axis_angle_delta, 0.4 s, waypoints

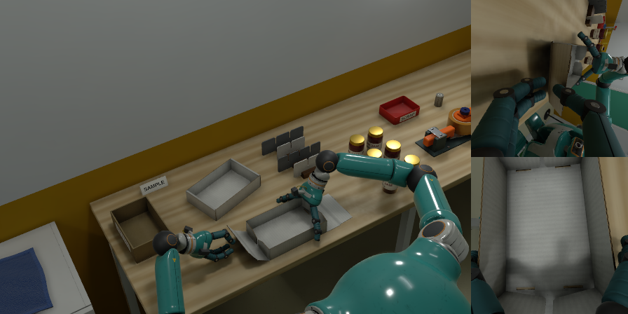R 529 -95 18, 1 48 -87, 100 -6 -2, 126, tips 0 -103 125, 12 102 129, -12 104 128. L 537 159 66, -4 -83 -55, -2 -55 83, 10, tips 0 14 145, 12 -14 146, -12 -13 147. Camera -514 709 1444, 66 -37 -65, -54 -84 -6

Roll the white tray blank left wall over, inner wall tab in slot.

right position: -0.1 0.1 -1.4; rotation: 0.97 -0.01 -0.22 0.5; thumb: 0.0 0.4 0.4; index: 0.0 0.0 0.0; middle: 0.0 -0.3 0.2
left position: -0.1 -4.3 -1.7; rotation: -1.00 0.05 -0.02 6.5; gripper: 0.0; thumb: 0.0 -0.7 -0.2; index: 0.0 0.5 -0.1; middle: 0.0 0.5 -0.1
